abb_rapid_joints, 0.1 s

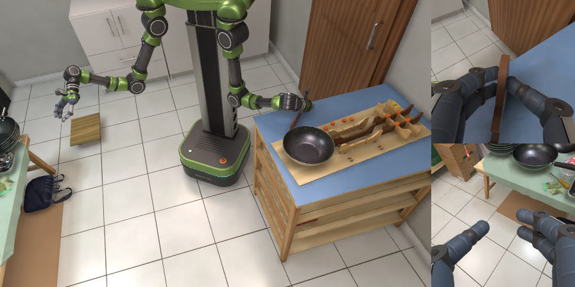R joints 42 26 102 60 -94 65, 645 -525 173, 79 -20 -57, -25 -97 0, 32, tips 0 -25 146, 12 24 147, -12 24 147. L joints 71 -2 121 -51 -85 164, 14 606 55, -81 -4 -59, 2 100 -9, 3, tips 0 10 145, 12 -10 146, -12 -10 147. Torso joints 477. Base. Camera 1304 740 1206, -57 -32 -76, -40 91 -8
T_ROB_R: MoveAbsJ [41.7,26.3,101.8,59.5,-93.7,65.3], vmax, fine, tool0;
T_ROB_R: g_MoveTo 31.8;
T_ROB_R: Set_thumb [0.0,-25.2,145.7];
T_ROB_R: Set_index [11.5,23.7,146.7];
T_ROB_R: Set_middle [-11.5,23.8,146.9];
T_ROB_L: MoveAbsJ [71.0,-2.1,120.5,-51.0,-84.9,163.5], vmax, fine, tool0;
T_ROB_L: g_MoveTo 2.6;
T_ROB_L: Set_thumb [0.0,9.5,144.8];
T_ROB_L: Set_index [11.5,-10.4,146.4];
T_ROB_L: Set_middle [-11.5,-9.9,147.0];
Set_torso [477.3];
Set_base [0.0,0.0,0.0];

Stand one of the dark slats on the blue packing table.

T_ROB_R: g_MoveTo 32.1;
T_ROB_R: Set_thumb [0.0,-24.7,146.2];
T_ROB_R: Set_index [11.5,24.1,147.0];
T_ROB_R: Set_middle [-11.5,24.1,147.0];
T_ROB_L: MoveAbsJ [71.1,-2.4,119.9,-50.7,-84.1,164.1], vmax, fine, tool0;
T_ROB_L: g_MoveTo 0.0;
T_ROB_L: Set_thumb [0.0,7.1,143.8];
T_ROB_L: Set_index [11.5,-7.9,145.4];
T_ROB_L: Set_middle [-11.5,-7.5,146.0];
Set_base [0.0,-0.1,0.0];
